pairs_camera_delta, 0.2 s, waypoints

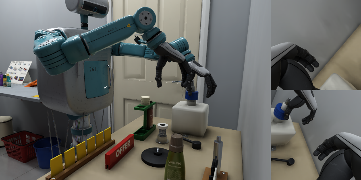R 123 -22 634, -1 99 17, 99 -2 14, 68, tips 15 5 124, 21 88 125, 4 88 125. L 264 14 784, 1 99 16, -78 -9 61, 58, tips 17 -11 124, 21 -84 125, 4 -84 125. Base. Camera 333, 1 -98 -17

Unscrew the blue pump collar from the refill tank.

R: position x=+0 y=+0 z=+0 grip=-1 thumb thumb_x=+0 thumb_y=+0 thumb_z=+0 index index_x=+0 index_y=-1 index_z=+0 middle middle_x=+0 middle_y=+0 middle_z=+0 | L: position x=-2 y=-16 z=+10 rotation rx=+0.0 ry=+5.7 rz=+1.0 grip=+2 thumb thumb_x=-2 thumb_y=+2 thumb_z=+0 index index_x=+0 index_y=+0 index_z=+0 middle middle_x=+0 middle_y=-1 middle_z=+0 | base forward=+0 left=+0 turn_left=+0.0
